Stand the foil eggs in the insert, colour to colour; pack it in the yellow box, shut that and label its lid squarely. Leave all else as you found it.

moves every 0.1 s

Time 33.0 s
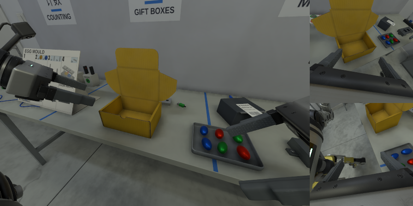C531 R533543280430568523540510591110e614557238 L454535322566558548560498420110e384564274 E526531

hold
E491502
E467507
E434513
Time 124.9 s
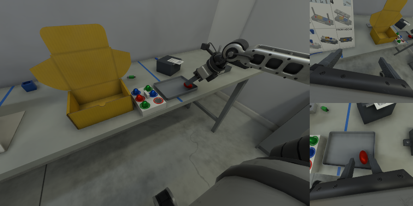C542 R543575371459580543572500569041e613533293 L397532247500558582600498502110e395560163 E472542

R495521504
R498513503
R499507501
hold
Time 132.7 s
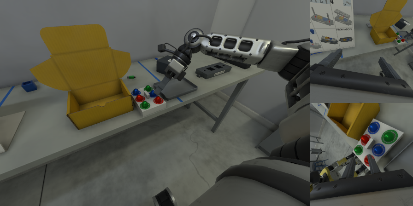C542 R502566339442575469511545588036e594529316 L397532247500558582600498501110e395561163 E472542

R500500500530461516511e498500501
R498500503520475509500
R494499506510489501500
R490499510507494495500
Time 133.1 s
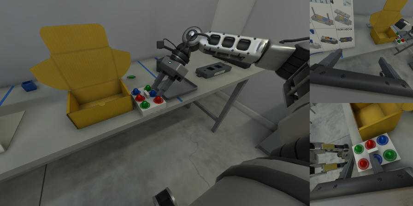C542 R501566340444577470462509592047e592528317 L397531247500558582600498502110e395560163 E472542

R487499513509494493500
R486499514509494493500
R488499512508494494500
R492499508505496495500
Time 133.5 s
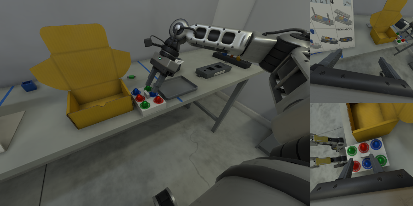C542 R495565345454585475454502589047e582525323 L397531247500558582600498502110e395560163 E472542

R496499504503498497500
R498500502
R498500502501500500500
R499500501501500500500
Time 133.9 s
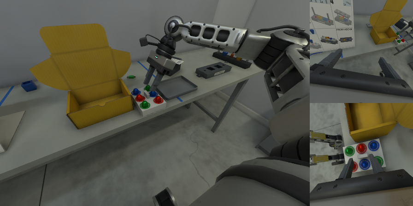C542 R494565347457587477453500588047e580524324 L397531247500558582600498502110e395560163 E472542

hold
R500500500
hold
R500501500
R498506499
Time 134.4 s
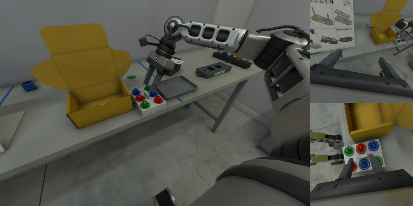C542 R494565347457587477453500588047e580524324 L397531247500558582600498502110e395560163 E472542

R496512498
R494519497
R493522496
R494518497
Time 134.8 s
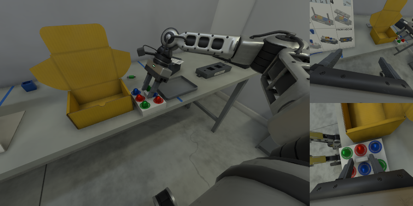C542 R491574346457587477453500588047e579526325 L397531247500558582600498502110e395560163 E472542

R496511498
R498506499
hold
hold
R500501500500500500486
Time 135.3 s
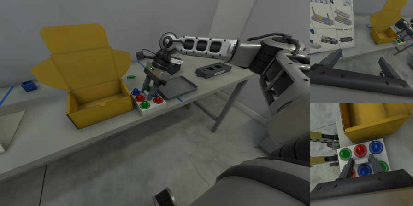C542 R490575345457587477453500588047e578528325 L397531247500558582600498501110e395560163 E472542

hold
hold
R500501500500500499496
hold
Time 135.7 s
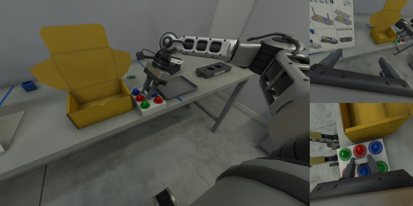C542 R490575345457587477453500588035e578528325 L397531247500558582600498502110e395560163 E472542

hold
R500495500
R500488500
R500477500
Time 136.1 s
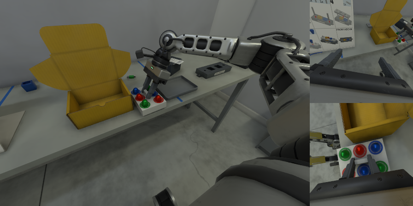C542 R490573345458588477453500588035e578527325 L397531247500558582600498502110e395560163 E472542

R501468500500501500500
R501460500500503500500e500483498
R499458499500505500500e501482497
R496466497500508501500e501485497
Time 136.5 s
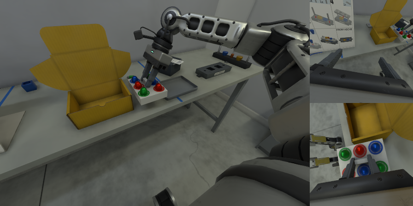C542 R490558345457588479456500590035e578521325 L397532247500558582600498502110e395560163 E472542

R492476496500512500500
R488486494500515500500
R485493493500517500500
R484496493500518501500
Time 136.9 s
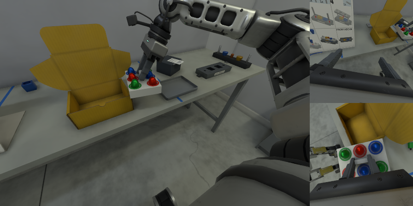C542 R486551343453588489476500597035e577517324 L397532247500558582600498502110e395560163 E472542

R484496493500519501500
R485496493500519500500
R485496493500518500500
R485497493500518500500
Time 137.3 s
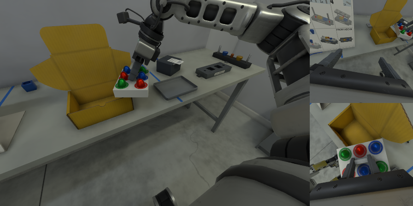C542 R480549340452588500501500600035e575513324 L397532247500558582600498502110e395560163 E472542

R484498493500519500500
R484498494500519500500
R484497494500518501500e484485500
R484499494500518501500e481483499
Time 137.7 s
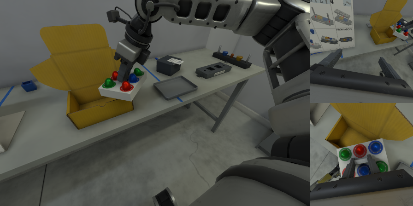C542 R473548337454588514528500596035e569508325 L397532247500558582600498502110e395560163 E472542

R483499495500519500500
R483500495500519500500
R483501495500519500500
R483501495500518500500
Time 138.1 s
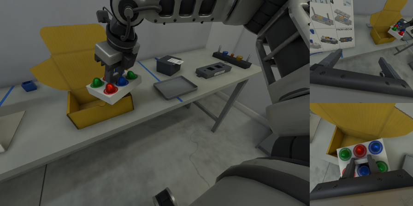C542 R465548335460587527556500583035e558501324 L397532247500558582600498502110e395560163 E472542

R482501495500518500500
R482501497500519500500
R481502498500519501500
R478504501500518501500
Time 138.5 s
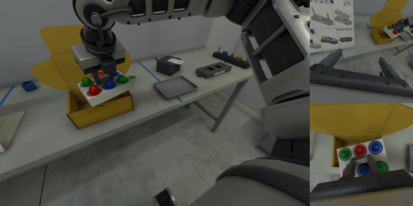C542 R457549333469587537577500564035e545496323 L397532247500558582600498502110e395560163 E472542

R477505504500517500500
R482504504500512500500
R489502503500507500500
R494501502500504500500
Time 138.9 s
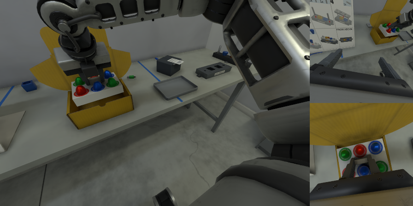C542 R449551335476588542587500550035e533496321 L397532247500558582600498502110e395560163 E472542

R497501501500502500500
hold
R500500500
hold
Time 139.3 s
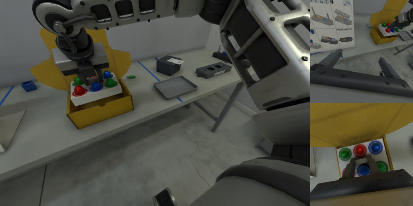C542 R448551335477588543588500547035e532496321 L397532247500558582600498502110e395560163 E472542

hold
R499506501
R499513501
R499522502500501500500e496506502
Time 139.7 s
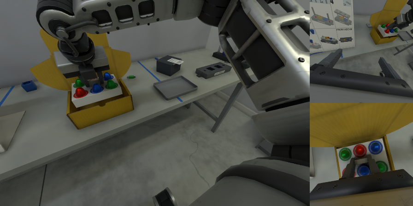C542 R448553336477588543588500547035e531497321 L397532247500558582600498502110e395560163 E472542

R499528503e495508503
R498529505
R497527506
R497523505
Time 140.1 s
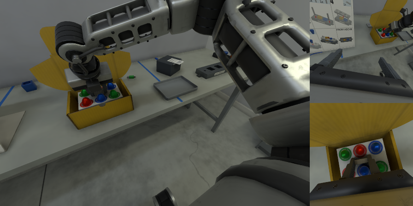C542 R447566338478588543589500546035e529502323 L397532247500558582600498502110e395560163 E472542

R498520503
R499516502
R500513501
R500509500
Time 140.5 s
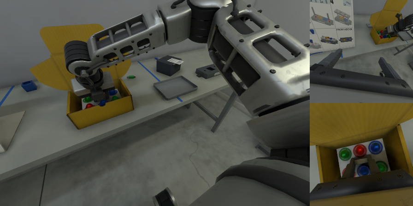C542 R446573339478588543589500546035e527505324 L397532247500558582600498502110e395560163 E472542

R499506500500500500510
hold
R500501500
hold
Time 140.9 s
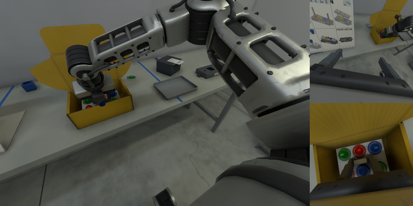C542 R446575339478587543589500546045e527506324 L397532247500558582600498502110e395560163 E472542

hold
hold
hold
hold
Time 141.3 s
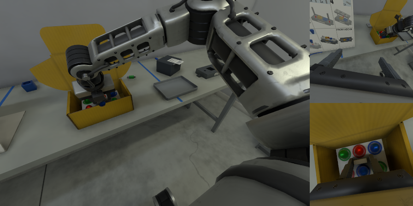C542 R446575339478587543589500546045e527506324 L397532247500558582600498502110e395560163 E472542

hold
hold
hold
hold
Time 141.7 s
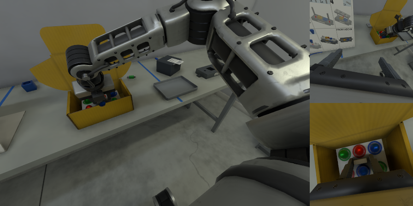C542 R446575339477587543589500546045e527506324 L397532247500558582600498502110e395560163 E472542

hold
hold
hold
hold
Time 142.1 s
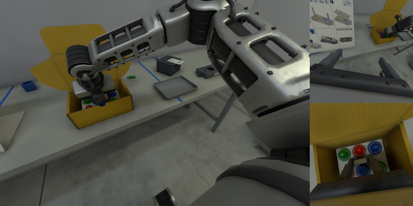C542 R446575339477587543589500546045e527506324 L397532247500558582600498502110e395560163 E472542

hold
hold
hold
hold
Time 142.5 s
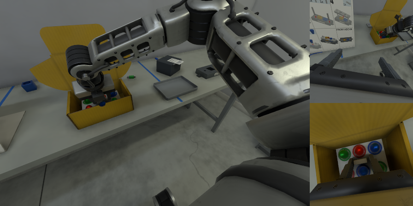C542 R446575339478587543589500546045e527506324 L397532247500558582600498502110e395560163 E472542

hold
hold
hold
hold
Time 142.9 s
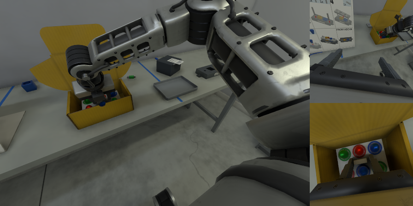C542 R446575339478587543589500546045e527506324 L397532247500558582600498501110e395560163 E472542

L499499500
L498498501501500500500
L497496502502500500500
L496494503503500499500e497503505
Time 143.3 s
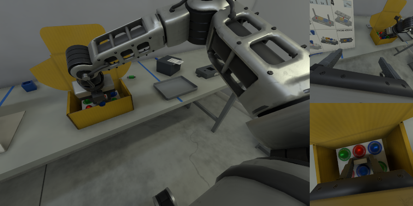C542 R446575339478587543589500546045e527506324 L396531248500557582600498502110e395560163 E472542

L495493503504501499500e497505507
L493491504505501499500e497505507
L491489504506501499500e496505509
L490487505507501499500e495505511
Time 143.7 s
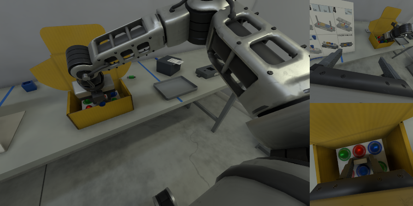C542 R446575339477587543589500546045e527506324 L393527249502550586600496500110e393562166 E472542

L489486506508501498500e495505511
L488485507508501498500e495505512
L487484507509501498500e494504514
L487483508509502498500e493504515
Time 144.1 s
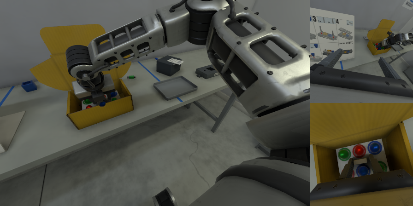C542 R446575339478587543589500546045e527506324 L388520252505539592600493497110e391564172 E472542

L487483510509503498500e492503517
L488483512508503498500e492502519
L490485513508504498500e492502521
L494488516507506497500e492502522
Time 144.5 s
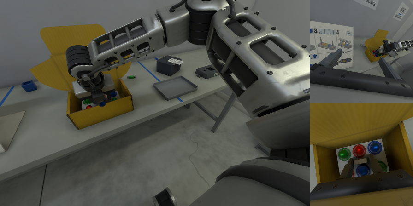C542 R446575339478588543589500546045e527506324 L384514256510529595599491492110e388565180 E472542

L498491520505508497500e491500523
L503493524503510497500e490497526
L508495527502511498500e491496526
L513497528500512498500e492495525
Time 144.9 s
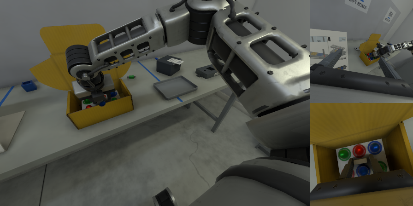C542 R446575339478588543589500546045e527506324 L384510267526522594596487476110e384564190 E472542

L516498528499513499500e492493525
L519499529498513500500e492492526
L521499529498513500500e493491526
L522498528498512501500e493487525
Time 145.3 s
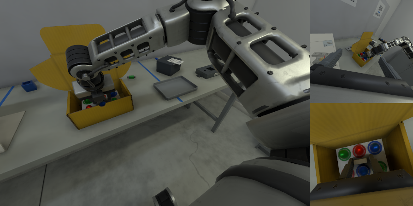C542 R446575339478587543589500546045e527506324 L392509279544524587590486458110e380560201 E472542

L523498527497512502500
L524499526496512503500
L524499525496511504500e495481522
L524499523496510505500e495477517
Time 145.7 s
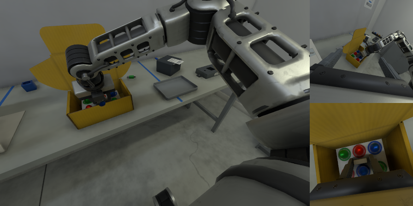C542 R446575339478588543589500546045e527506324 L403508291557531576582487444110e378553212 E472542

L523500522495509505500e496476517
L521501520495508506500e497477516
L519502519495506507500e498476514
L517502517495505507500e499476513
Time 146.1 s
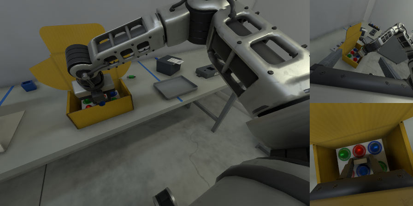C542 R446575339478588543589500546045e527506324 L412508299562542566575490435110e376542219 E472542

L516502515495505507500e500477512
Re499501500 L513503514495504507500e501477510
Re500500500 L510504513495503507500e501476508
Re500500500 L508504511495502507500e501476506
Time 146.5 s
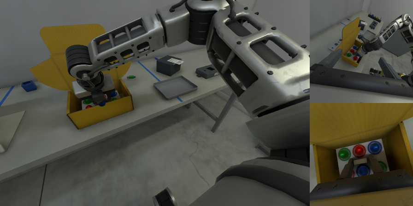C542 R446575339478588543589500546045e527506324 L418510306561554558572493431110e377532224 E472542

L505503509495501507500e502477504
L503503508496500507500e502480502
L501503508496500507500e503480503
L500502507497499506500e503481502
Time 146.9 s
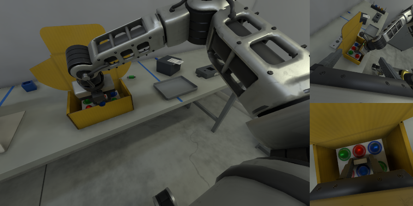C542 R446575339478587543589500546045e527506324 L420511309556564554572495431110e378523226 E472542

L498502505497499505500e503482501
L497502504497499505500e503485500
L497501504498499505500e503486501
L497501503498498504500e502489499
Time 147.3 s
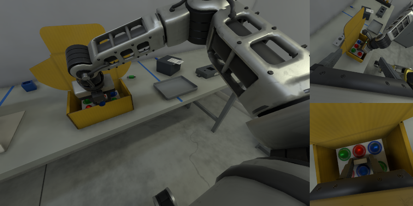C542 R446575339478587543589500546045e527506324 L419512311550569552573498432110e379516226 E472542

L496501502498498503500
L497501502499499503500e502492499
L498500501499499502500e502492499
L498499500e501496499
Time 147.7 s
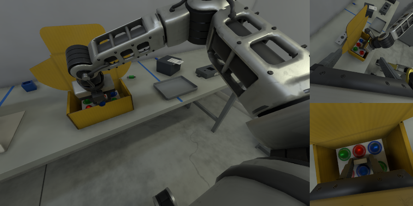C542 R446575339478587543589500546045e527506324 L418512312546573551575500434110e380513226 E472542

Le500498500
L499501501
hold
L500501500
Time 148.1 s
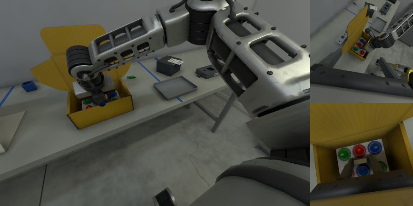C542 R446575339478587543589500546045e527506324 L417512312546573551575500434110e380513225 E472542

hold
R501497500 L498505502499501502460
R501488498 L493515506496502504460
R503476497500499500500 L488525512494503506460
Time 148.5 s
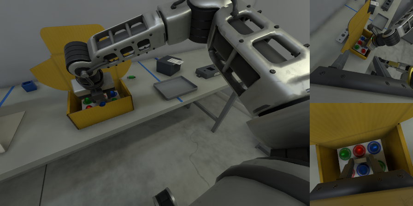C542 R447572338478588543588500547045e527505324 L415517314544577547574500432069e380513227 E472542

R506466497500497500500 L483533518493505507460
R512463498500493500500 L482534524493509507466
R519465499500488501500 L483526528495514505500
R524470502500484501483 L486517529498516503500
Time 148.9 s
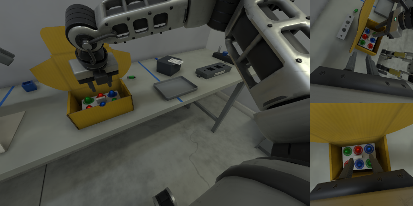C542 R453557337471587540581501558045e537499324 L408529324543584534562500421028e385514239 E472542

R524476506500482501500e543497502 L488511527500516501500
R523483509500481501500 L490508522500513500500
R522489512501481501500 L494505515500509500500
R521493514501481501500 L497502508500505501500
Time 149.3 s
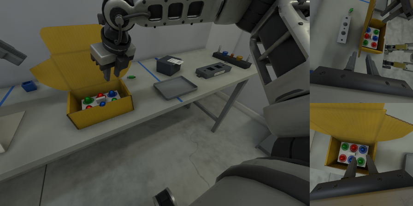C542 R462550341461586532565501576028e555501325 L405532332548584526548499412028e395513253 E472542

R520495515500481501500 L498500503
R520495515500481501500 L499500501
R520495515501482501500
R520494514501482501500
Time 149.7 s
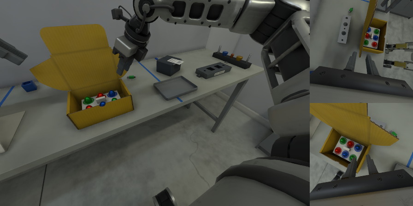C542 R472547348451585519539501592028e568507325 L404532333548584525546500411028e396513255 E472542

R521495514501481500500
R521495515501481500500
R521495515501481501500
R521494514501481501500
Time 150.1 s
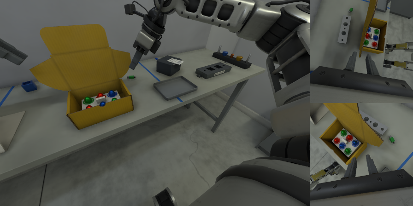C542 R481545354447584506511501599028e575513324 L404532333548584525547500411028e396513255 E472542

R520495514500481501500
R517496515500481501500
R511499517501481501500
R503503520501481500500
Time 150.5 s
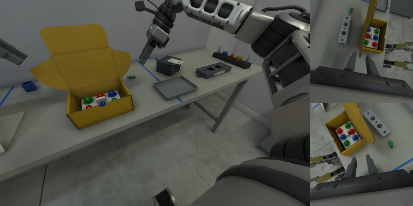C542 R487544361446584491483500599028e575516325 L404532333548584525547500411028e396513255 E472542

R494507523500481499500
R488509523500482500500
R486510522501484500500
R488508518501488500500
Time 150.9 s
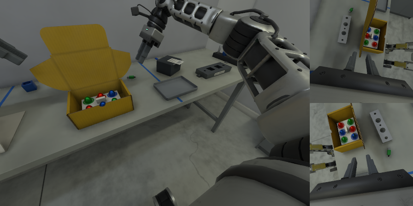C542 R483548371450584478459500591028e558518330 L404532333548584525547500412028e396513255 E472542

R492505510500493500500
R496503505500496500500
R498502504
R498501503501499500500
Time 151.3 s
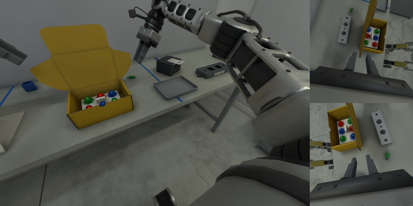C542 R481549373452584475454500589028e550518331 L404532333548584525547500411028e396513255 E472542

hold
hold
R496500499500500500496 L501506501500500500497
R492501497 L503513501
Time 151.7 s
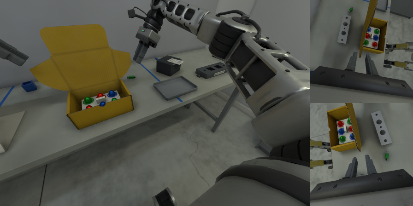C542 R479549373452584475453500588024e549518331 L405534333548584525546500411025e396513255 E472542

R486503494500499500500 L504521502500499500500
R483503493 L506525503
R482503493500499500500 L506527503500499500500
R483503493 L506525502500499500500
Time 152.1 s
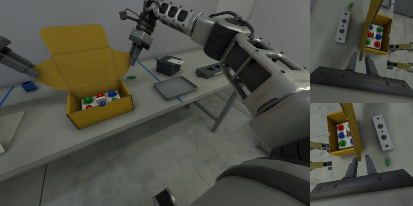C542 R472550370452584474452500588024e545519331 L407544334548584526548500412025e392519253 E472542

R488503495 L504519501
R492502497500499500500 L503512501500499500500
L501505501
R499500500
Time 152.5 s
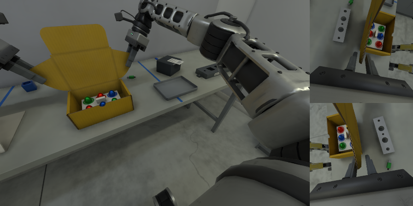C542 R469551369452584474451500587024e543519331 L408549335547584526549500413025e391523251 E472542

hold
R500500500500500500475 L500500500500500500475
L500500500
hold
